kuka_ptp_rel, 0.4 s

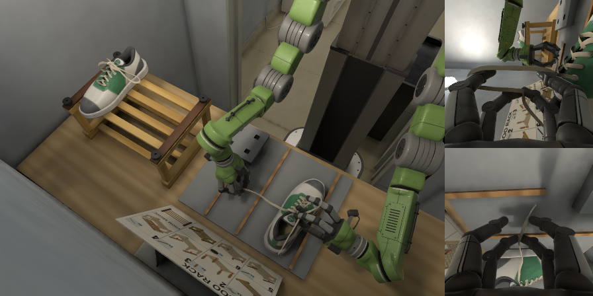R joints 5 12 22 76 73 -140 -124, 540 -160 56, 1 31 -95, -100 2 0, 33, tips 18 -25 147, 18 25 147, -18 7 146, -18 -7 146. L joints 12 20 22 31 143 -133 -60, 547 50 172, -2 -99 15, 5 -15 -99, 68, tips 19 37 146, 18 -47 147, -18 1 139, -18 11 144. Torso joints 751. Base. Camera 880 50 1024, -39 -30 -87, -55 84 -4

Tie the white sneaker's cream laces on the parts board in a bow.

R: PTP_REL {A1 0.52, A2 -0.08, A3 0.00, A4 -0.24, A5 0.87, A6 0.00, A7 -0.26}
R: GRIP(33.6)
L: PTP_REL {A1 -0.03, A2 -0.08, A3 0.07, A4 0.08, A5 -0.04, A6 0.07, A7 0.00}
L: GRIP(69.2)
